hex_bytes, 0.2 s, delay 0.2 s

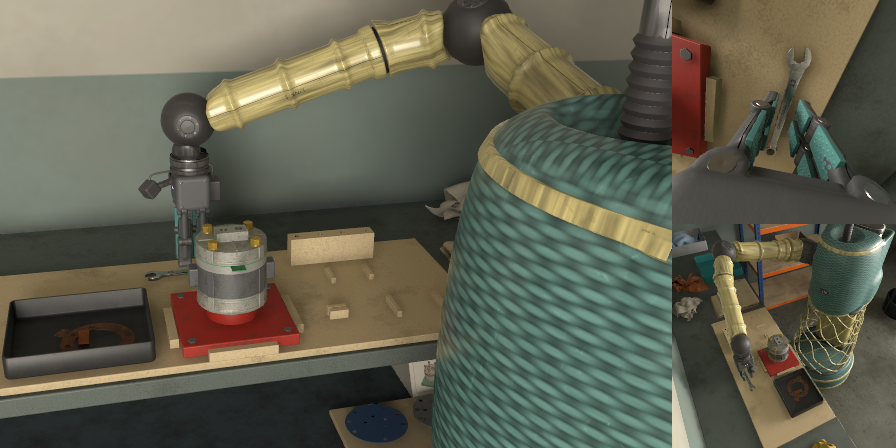R -227 588 1270, -1 100 -1, -30 0 95, 25. Base. Camera 642, 1 38 92, 100 -3 0

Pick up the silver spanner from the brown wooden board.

80880B830800800800C66800800800
